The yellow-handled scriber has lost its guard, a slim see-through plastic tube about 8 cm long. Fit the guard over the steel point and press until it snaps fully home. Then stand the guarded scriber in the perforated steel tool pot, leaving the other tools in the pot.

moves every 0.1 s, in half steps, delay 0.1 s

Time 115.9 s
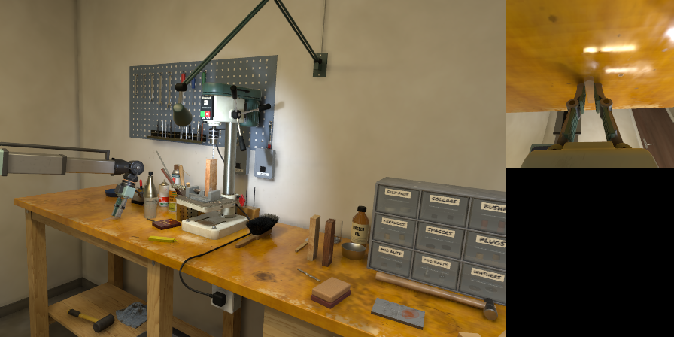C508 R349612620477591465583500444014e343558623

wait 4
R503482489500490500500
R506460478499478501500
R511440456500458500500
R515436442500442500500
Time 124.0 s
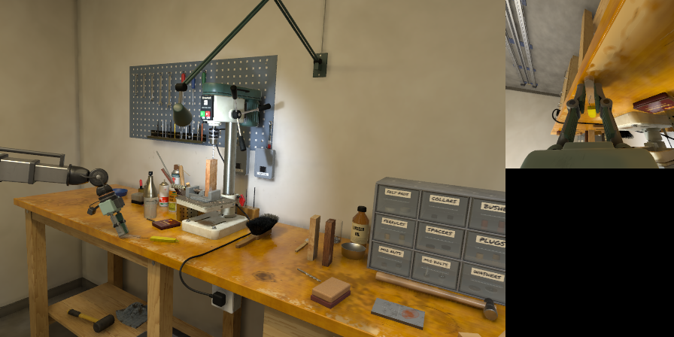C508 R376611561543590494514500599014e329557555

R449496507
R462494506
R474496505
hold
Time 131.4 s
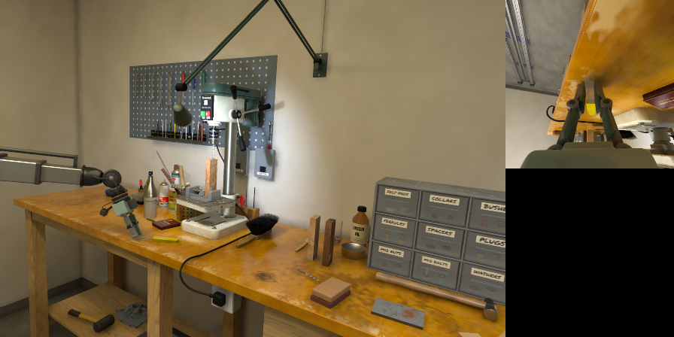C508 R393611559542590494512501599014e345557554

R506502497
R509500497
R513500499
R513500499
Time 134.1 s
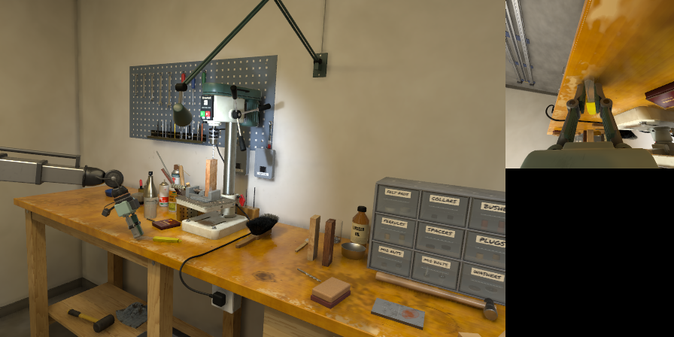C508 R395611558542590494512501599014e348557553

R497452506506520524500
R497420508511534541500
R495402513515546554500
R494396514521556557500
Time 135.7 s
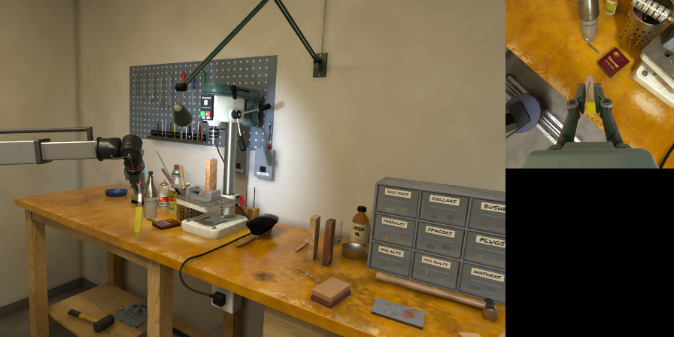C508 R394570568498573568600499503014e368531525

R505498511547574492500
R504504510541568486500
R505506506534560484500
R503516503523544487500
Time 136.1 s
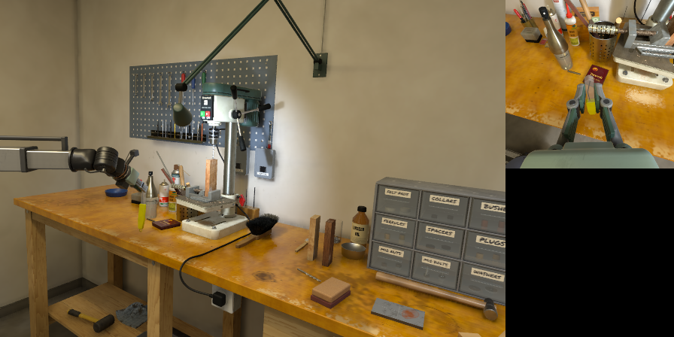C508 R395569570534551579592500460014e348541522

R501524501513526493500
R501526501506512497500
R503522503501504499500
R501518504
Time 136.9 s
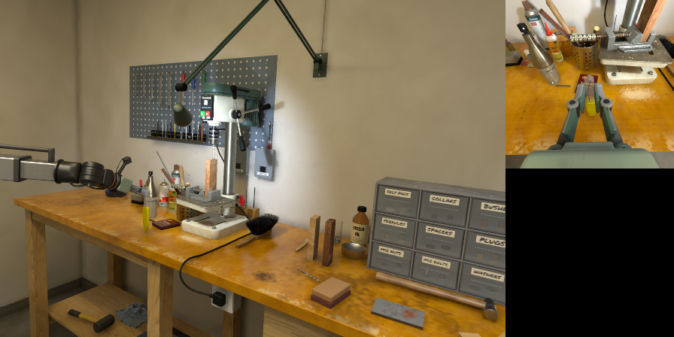C508 R395573570550541577584500445014e342549523

R500494503
R501468504
R505428511493500504500
R511392520493500504500
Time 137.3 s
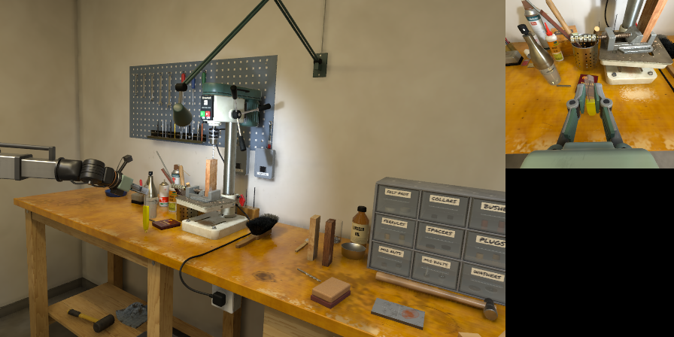C508 R396568571549543576584500446014e343543524

R519380535490500507500
R525380547488500508500
R527386552487500509500
R524396549487500509500
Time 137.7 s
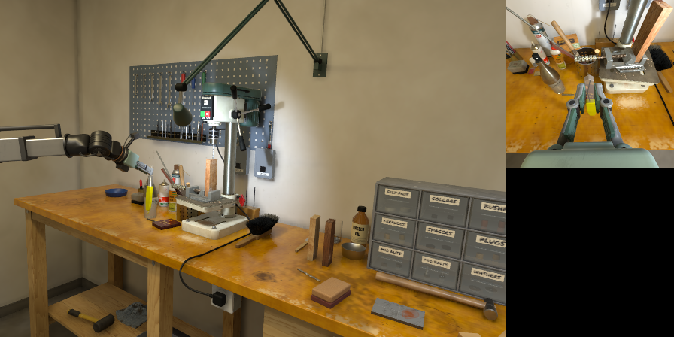C508 R399547578547551572584500445014e348521532

R521416540490500507500
R517436530493500504500
R511458520494498503500
R505474511
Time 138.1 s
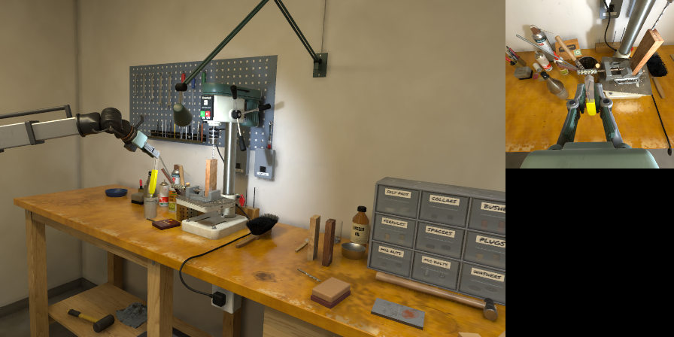C508 R403534584545557569584500446014e353507539

R503488506
hold
R501498501
hold
hold
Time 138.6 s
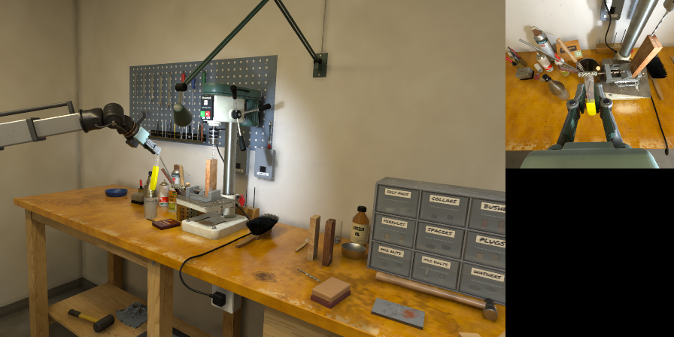C508 R403532585544558569584500446014e354505540

hold
R511490520500502500500
R525478545499502501500
R544462579
R559452601498500504500
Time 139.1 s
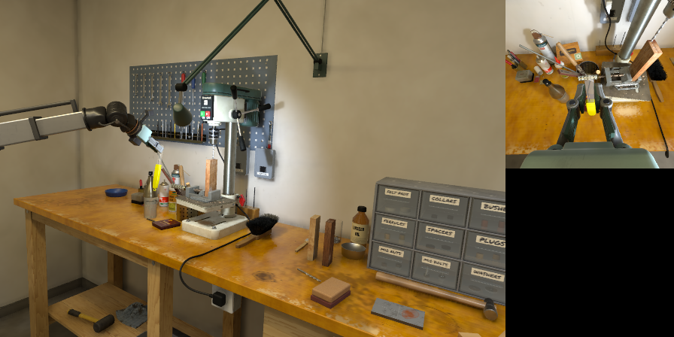C508 R407529592544558568584500445014e358502547

R569450614
R571452620500500503500
R571462620499500501500
R570472618497500503500
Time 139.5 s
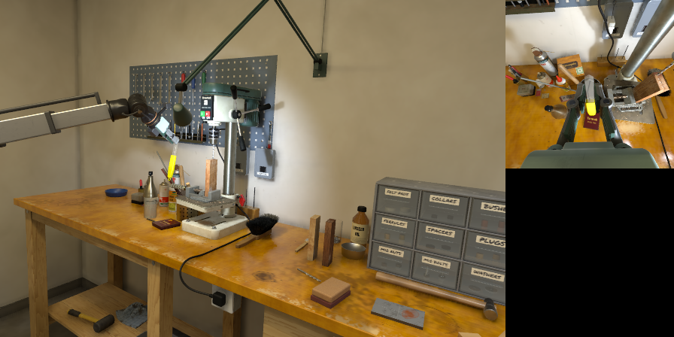C508 R419521613543560568584501446014e372493566

R570486618
R570500618498500504500
R566518611
R558538599
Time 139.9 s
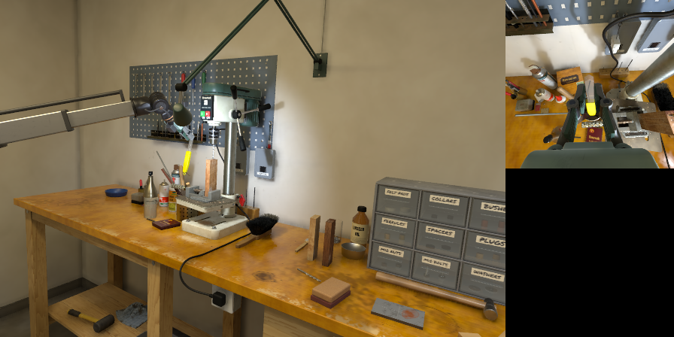C508 R432520634542562567584502446014e386491586

R542568571
R524590543
R509598519
R500596506
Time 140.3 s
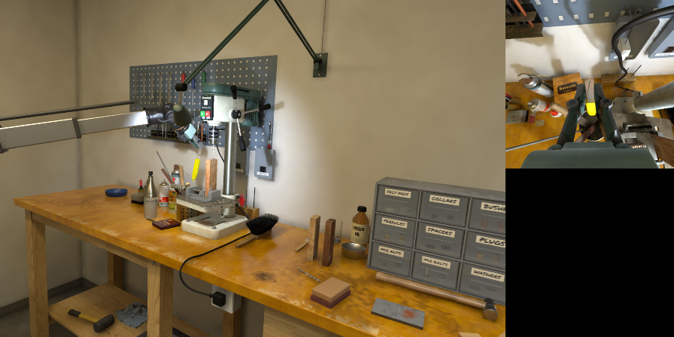C508 R437534644542562567584502445014e391503595

R494588497
R492580491
R489576486499500501500
R489574486
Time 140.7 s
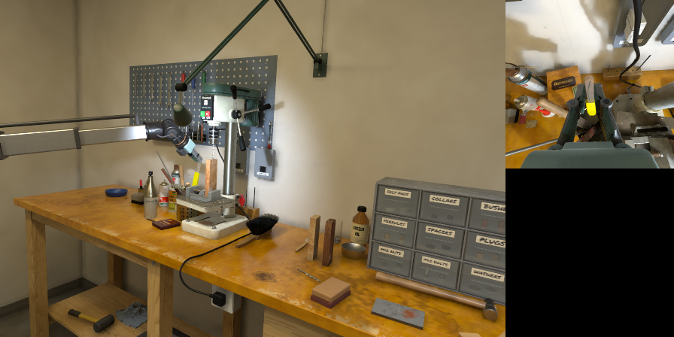C508 R436549643542562567584503445014e390517594

R489574486
R489574486
R489572486
R491566487
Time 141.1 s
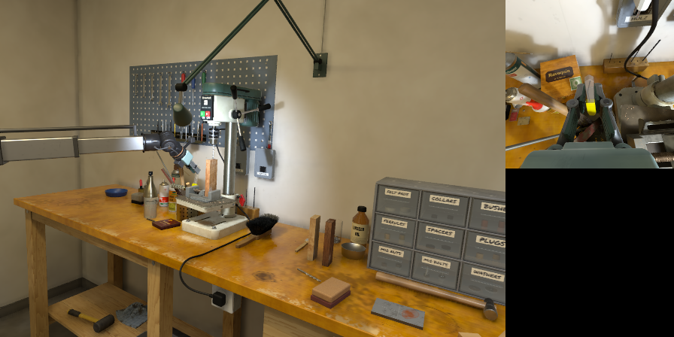C508 R434562640542562567584503445014e388529591

R490554490
R493542493
R495528494
R496520496
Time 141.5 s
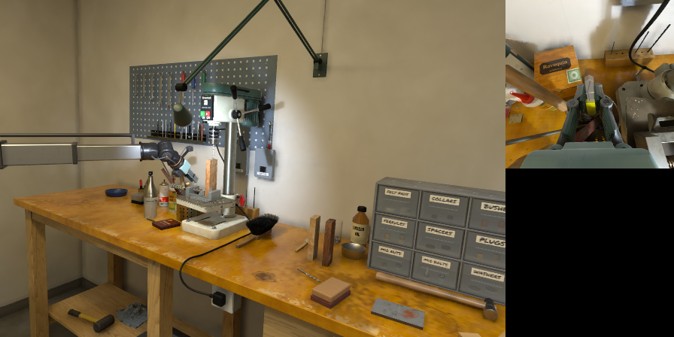C508 R433571639542562567584503445014e387536590

hold
hold
R500500500
hold
hold
R500500500500500500522
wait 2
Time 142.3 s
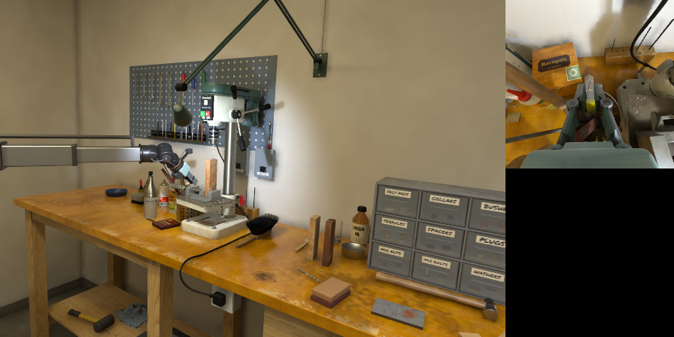C508 R433572638541562566584503445014e386537590

hold
hold
hold
R497492494
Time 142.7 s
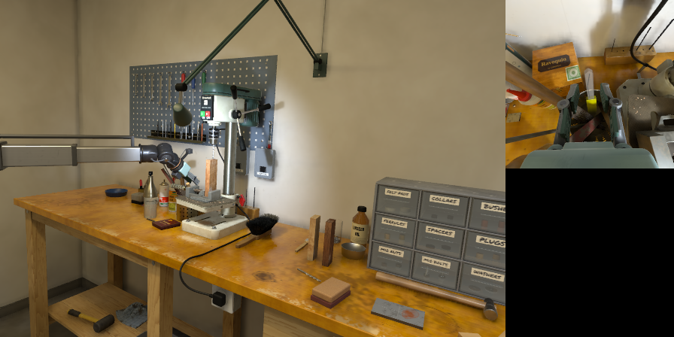C508 R433572638541562566584503445036e386537590

R492476486
R485458475
R478446468
R474438461500500500505
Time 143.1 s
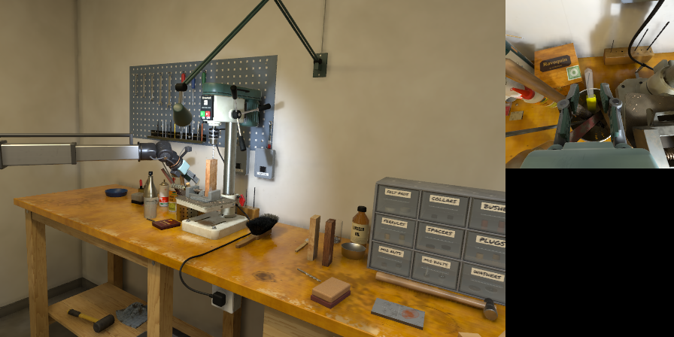C508 R431567635541562566584503445037e384532586

R470430454
R465424445500500500517
R460416434
R457418431500500500509
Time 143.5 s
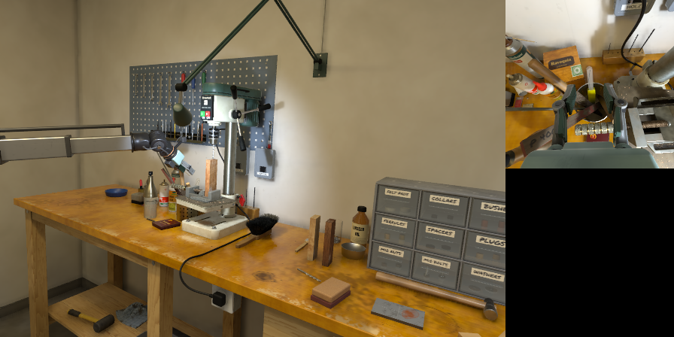C508 R425555627542562566584502445053e378520578

R460424436
R466440449500500500503
R479456463
R485472475
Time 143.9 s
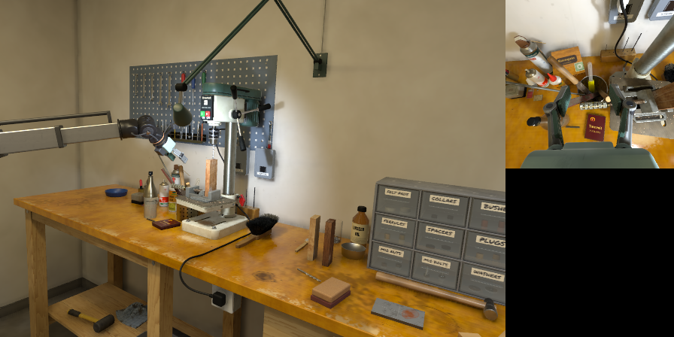C508 R419542616542562566584502445066e371510568

R492484486
hold
R499498499
hold
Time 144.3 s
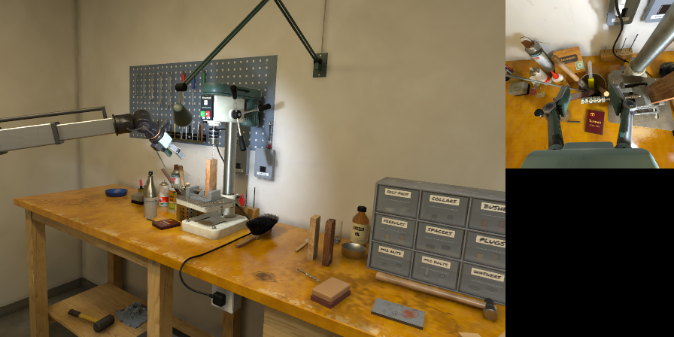C508 R417539613542562566584502445066e370508567

R500500500
hold
hold
R500500500
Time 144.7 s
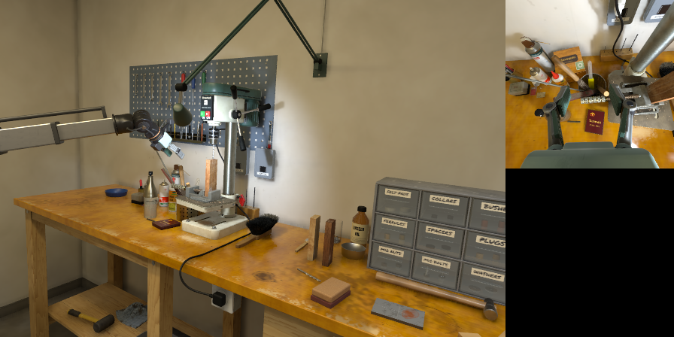C508 R417539613542562566584502445066e370508567

hold
hold
hold
hold
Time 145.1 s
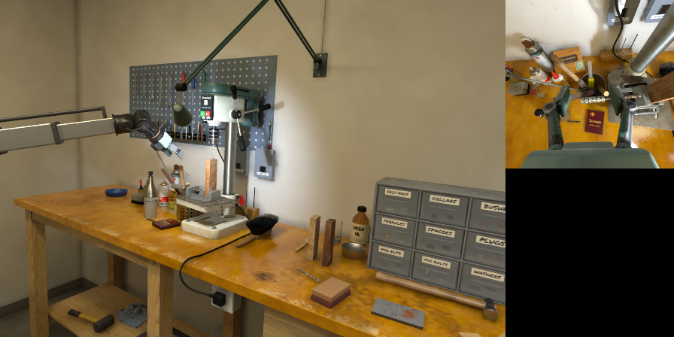C508 R417539613542562566584502445066e370508567

done
